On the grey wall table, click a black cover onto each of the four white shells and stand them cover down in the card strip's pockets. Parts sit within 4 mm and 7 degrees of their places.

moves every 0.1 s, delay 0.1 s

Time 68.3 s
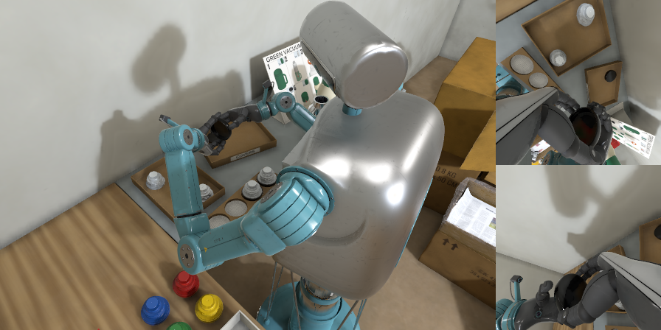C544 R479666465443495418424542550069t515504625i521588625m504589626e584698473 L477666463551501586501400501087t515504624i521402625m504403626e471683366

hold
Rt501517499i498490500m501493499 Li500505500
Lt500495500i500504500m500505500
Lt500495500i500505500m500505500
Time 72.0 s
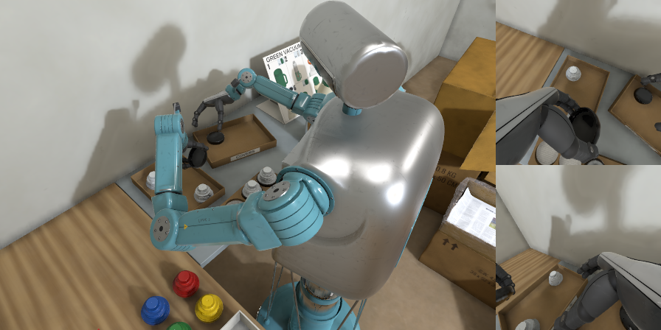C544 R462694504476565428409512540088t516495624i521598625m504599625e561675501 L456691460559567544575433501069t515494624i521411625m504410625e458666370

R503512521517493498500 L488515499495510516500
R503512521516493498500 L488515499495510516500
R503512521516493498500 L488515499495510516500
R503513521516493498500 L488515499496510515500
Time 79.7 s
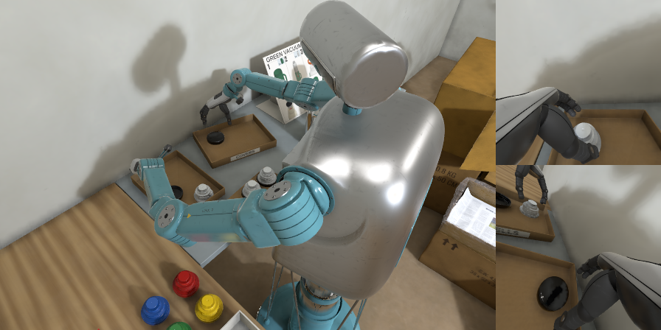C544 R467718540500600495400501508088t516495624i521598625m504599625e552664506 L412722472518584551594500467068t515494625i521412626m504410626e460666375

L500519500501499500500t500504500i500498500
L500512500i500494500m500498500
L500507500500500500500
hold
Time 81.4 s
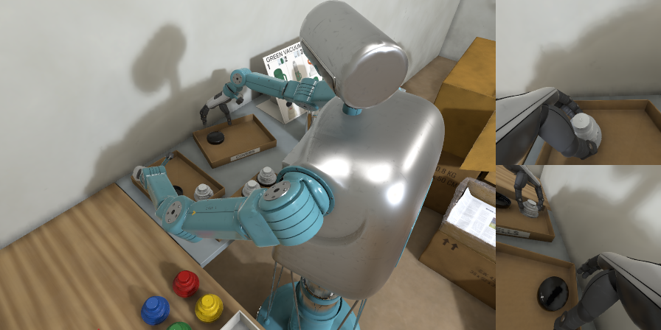C544 R467718540500600495400501508088t516495624i521598625m504599625e552664506 L413729472518584552594500467053t515490625i521423626m504421626e463668379

L500479500t504456487i499525493m500515496
L503470497t504454485i499528492m500515496
L508466493500499500500t504454484i499532490m501519495
L518471484500498500500m501520494
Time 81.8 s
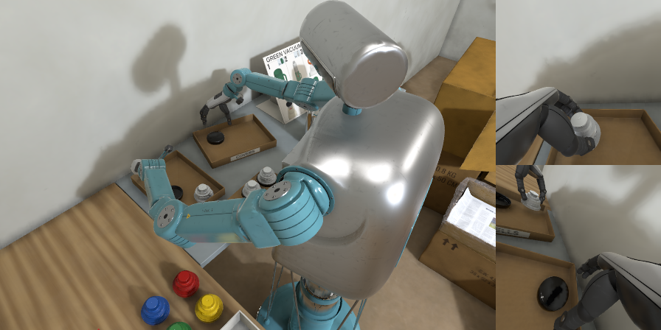C544 R467718540500600495400501508088t516495624i521598625m504599625e552664506 L413719471517584552595500468044t515483624i521424625m504424625e459666374

L527480477500497500500
L532491473500497500500t505455483m501517494e500510462
L532501473500497499500e503511466
L526510479
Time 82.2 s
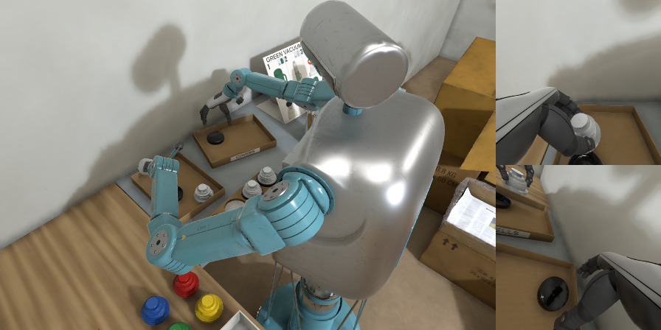C544 R467717540500600495400501508088t516495624i521598625m504599625e552664506 L425711461514584552596501472043t515484624i520426625m504425625e457669359

L517515487500499499500
L509513493
L504509497
hold
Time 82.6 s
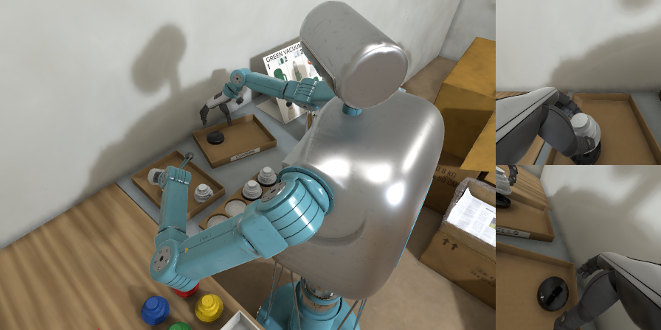C544 R467718540500600495400501508088t516495624i521598625m504599625e552664506 L431716456514584553597500474043t515484624i520426625m504425625e460674352

hold
hold
L500500500
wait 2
L500501500499500501500
L500503500498500502500
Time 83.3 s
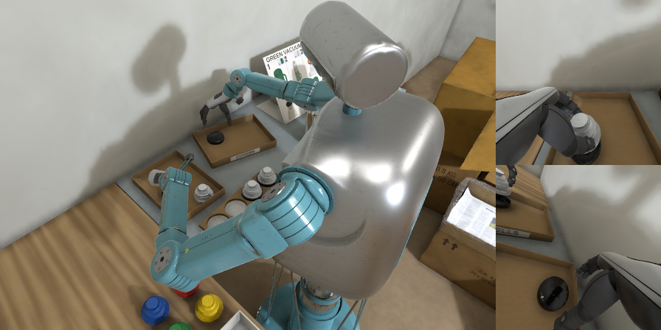C544 R467718540500600495400501508088t516495624i521598625m504599625e552664506 L431717456514584553596500474043t515484624i520426625m504425625e460674352

L500506500497500502500
L500510500496500502500
L500515500496500502500
L500518500
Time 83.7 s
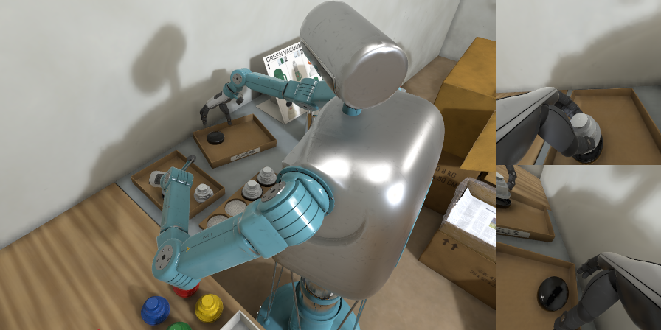C544 R467718540500600495400501508088t516495624i521598625m504599625e552664506 L431720456512587549596502473043t515484624i520426625m504425625e461674353

L500516500
L500514500
L500513500
L501515499
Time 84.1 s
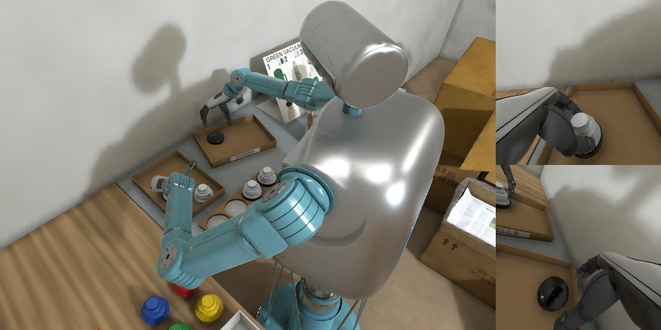C544 R467717540500600495400501508088t516495624i521598625m504599625e552664506 L431726456511587548596502473043t516484624i520426625m504426625e463676355

L501516499t502455483
L501517499t503455483m500516495
hold
hold
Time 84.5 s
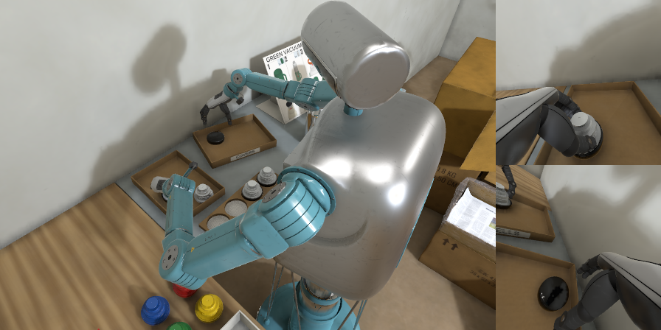C544 R467717539500600495400501508088t516495624i521598625m504599625e552664506 L431727456510587549596503473042t518484624i520427625m504427624e463677355

L501514499
L501510499e499499501
L502502499
L501491499
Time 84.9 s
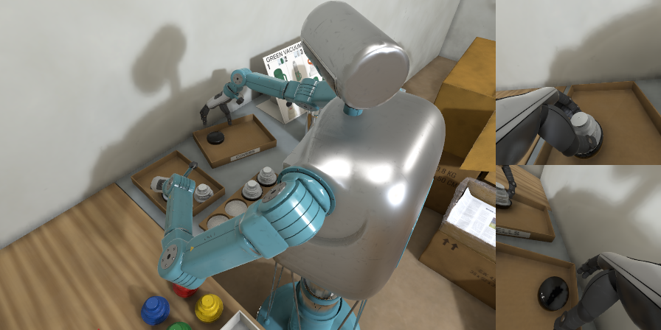C544 R467717539500600495400501508088t516495624i521598625m504599625e552664506 L431727456510587548596503473042t519484624i520427625m504427624e463677355

L502477499
L502464499
L509465498500502500500
L517471496500503500500e492490491
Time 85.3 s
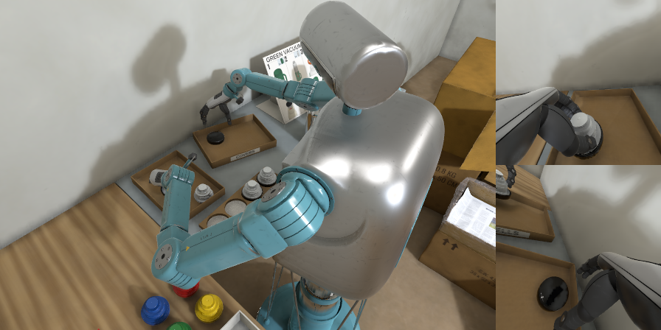C544 R467717540500600495400501508088t516495624i521598625m504599625e552664506 L432716456511587548596502473042t518484624i520426625m503426624e460674353

L530480493500505500500
L541488490500506499500
L548494488500507499500
L550496488500508500500
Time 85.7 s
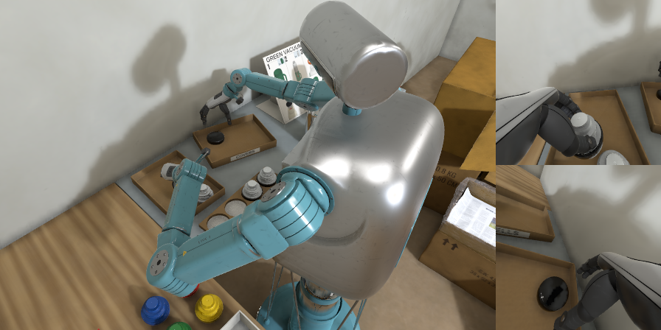C544 R467717540500600495400501508088t516495624i521598625m504599625e552664506 L446709452515587547594502466042t518484624i520426625m503426624e459673348

L551497488500508500500e506505489
L552497488500508500500e506505492
L551497488500508499500e508507494
R500500500 L549500488499507499500e509510496
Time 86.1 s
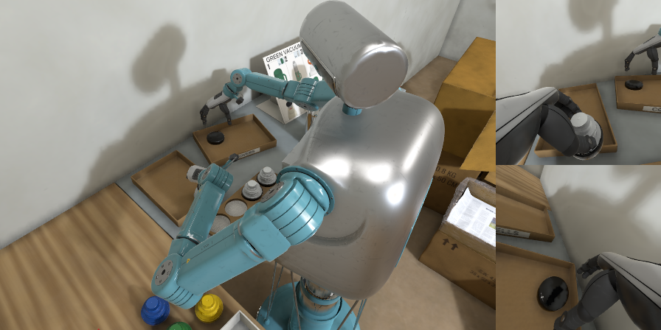C544 R467718540500600495400501508088t516495624i521598625m504599625e552664506 L468707447520587545590503456042t518484624i520426625m503426624e462675344

L542506490499506500500
L534514492500505500500
L524520494500503499500
L514523496
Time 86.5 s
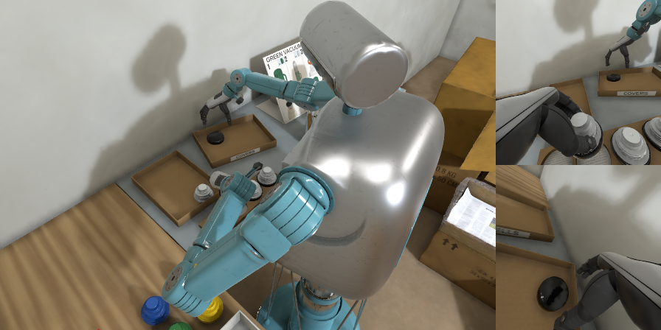C544 R467717540500600495400501508088t516495624i521598625m504599625e552664506 L485711442523587543586502449042t518484624i520426625m503426624e467680342

L506517499
L502510500
L501504500
hold
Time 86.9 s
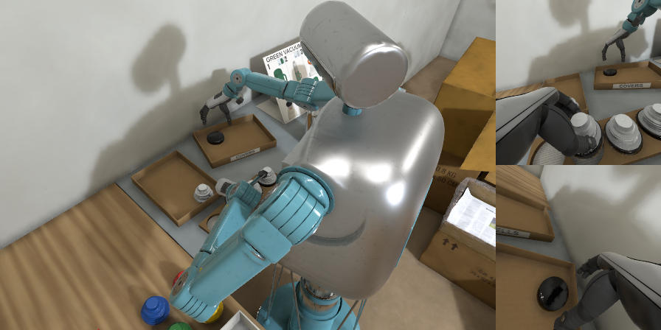C544 R467717540500600495400501508088t516495624i521598625m504599625e552664506 L488717442524587543586502448042t518484624i520426625m503426624e471683340

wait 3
R499502498t500501500i500499500m500499500 L499502500500500501500
R497504494 L499504499501500502500
R495510490 L500509499
R494516488 L500514499501500502500e503501496
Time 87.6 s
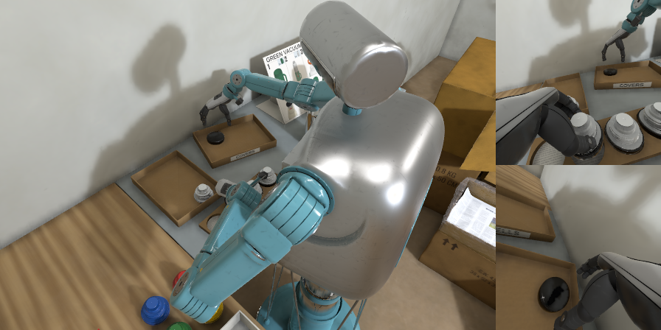C544 R467718539500600495400501508087t516496624i521598626m504598625e552664506 L488718442523587543586503448042t518484624i520426625m503426624e471684340

R496522490 L500516499e503501496
R498524495 L500515499e503502497
R499523498 L500512500
R499519500 L500509500
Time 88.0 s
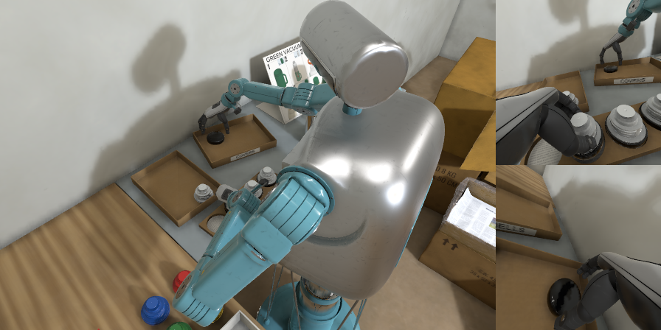C544 R465727535500600495400501508086t516496624i521597625m504598625e549667502 L488724441521587544585505448042t518484624i520426625m503426624e473684338

R500513500 L500506500
R500507501
R500503500
hold
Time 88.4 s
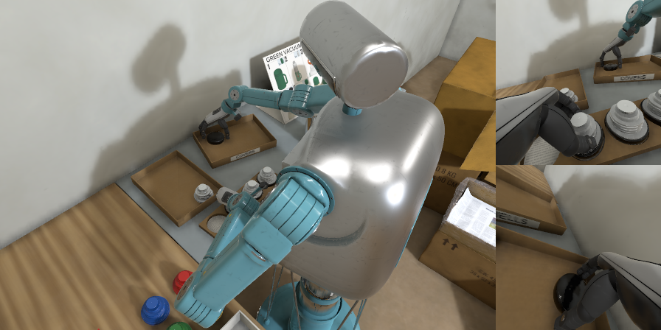C544 R465733535500600495400501508086t516496624i521597625m504598625e546666500 L488726441521587544585505448042t518484624i520426625m503426624e473685338

hold
hold
Rt499506500i500495500m500495500 Lt501476495i500515497m501508498
Lt500501500i500501500m500501500
Ri500496500m500495500 Li500499500m500499500
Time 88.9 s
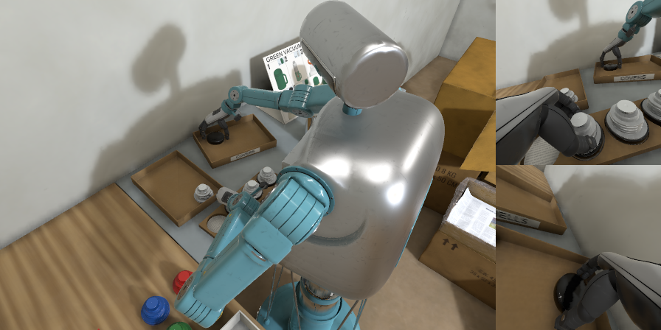C544 R465733535500600495400501508081t515499624i521595626m504595625e546666500 L487726441521587544585505448044t518484624i520426625m503426625e473685338

Rt500505500i500496500m500495500 Lt500501500i500499500m500499500
Rt500505500i500496500m500495500 Lt500500499i500499500m500498500
Rt500505500i500496500m500495500 Lt500501500i500498500m500498500
Rt500502500i500499500m500499500 Lt498506500i500492500m500492500
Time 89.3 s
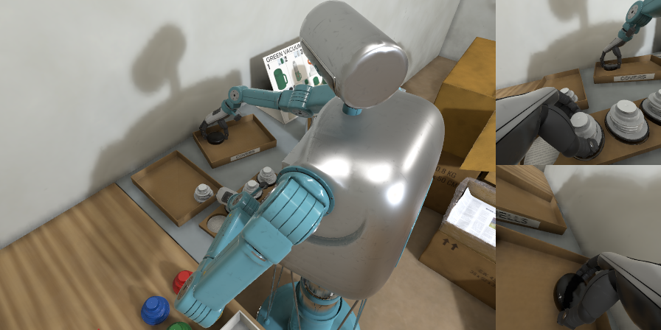C544 R465733535500600495400501508072t515504624i521590625m504590625e546666500 L488727441521587544585505448050t519488624i520423625m503423625e473685338

Rt500509500i500496500m500498499 L500499500t497511500i500485500m501484500
Rt501515500i500492500m500496499 L500495500t497513500i500482500m501477500
Rt501517500i500490501m500495500 L500488500t498512500i500485500m501484500
Rt501518499i499489500m500493500 L500479500t499507500i501494500m500494500
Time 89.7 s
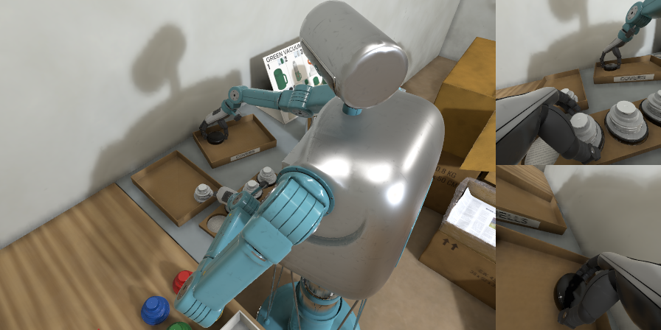C544 R465733535500600495400501508070t515505624i521590625m504590625e546666500 L488725441521587544585505448080t516500624i520406626m504404625e473685338

R500499500i499488500 L499471501500500499500
R500494500 L497470502500498496500e489492506
R500488500 L497474502500496492500m500501500e489492506
R500477500 L495479503500495489500e492494506
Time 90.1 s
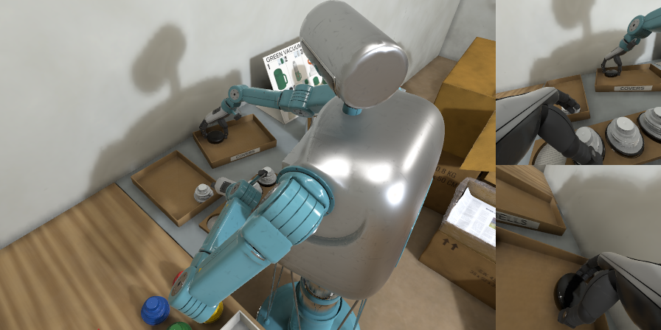C544 R465731535500600495400501508069t515505624i521589625m504590625e547666501 L487714442524586545587502450088t515505624i521403626m504401625e470683340

R500467499498501501500 L494483504500494487500
R499465494495502501500 L494485505500493485500t500499500
R499469490492503501500 L494486505500493485500
R498475485488505501500 L494486504500493485500
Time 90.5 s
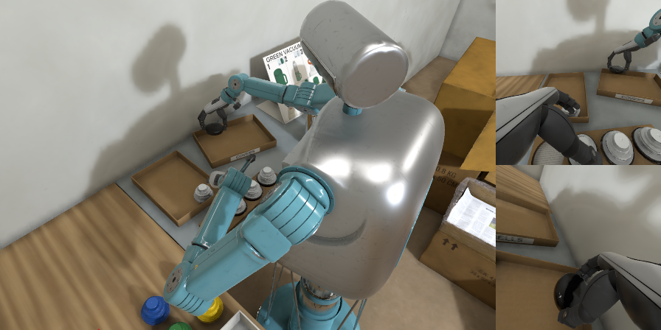C544 R464718533499600490401500510069t515505624i521589625m504590625e552666504 L485706444537580547589484458087t515504624i521403626m504402625e468681342

R497481481484507502500 L494486504500493485500
R496484479483507502500 L494487504500492485500
R497485478483507502500 L494487504500492485500
R497486478483508502500 L494487504500493485500
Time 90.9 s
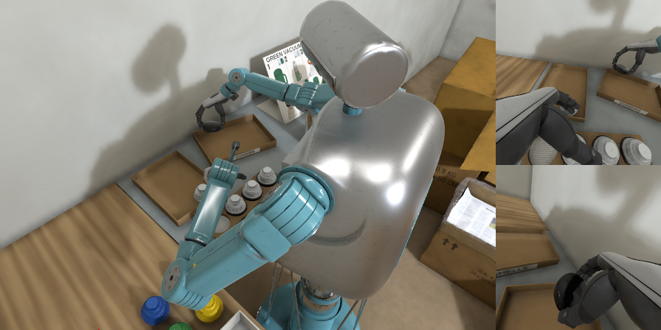C544 R463710524494595469402501520069t515505624i521589625m504590625e553667505 L483700446548570552588464468087t515504624i521403626m504402625e466680344

R497487479482508502500 L494486504500493485500
R497486478482507502500 L494486504500493485500e495496505
R497486478483507502500 L494487504500493486500
R497486478483508502500t499517499i500489500 L494487504500493486500
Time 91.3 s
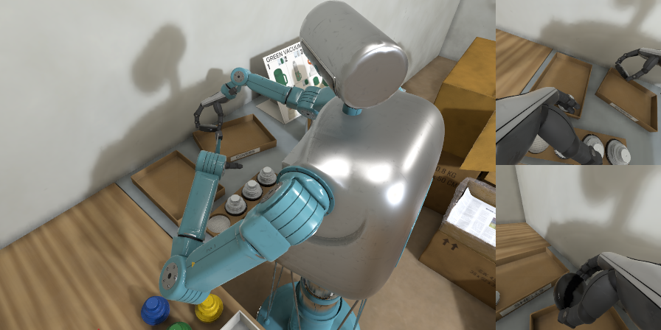C544 R461703514487584447405504531069t515505624i521589625m504590625e555670503 L481694447557559558580445477087t515504624i521403626m504402625e465679346

R498487478483508502500 L495487504500493485500
R498487478483507502500 L495487504500493485500
R499486478482507502500 L495487504500493485500
R504485477482507502500 L495487504499493485500
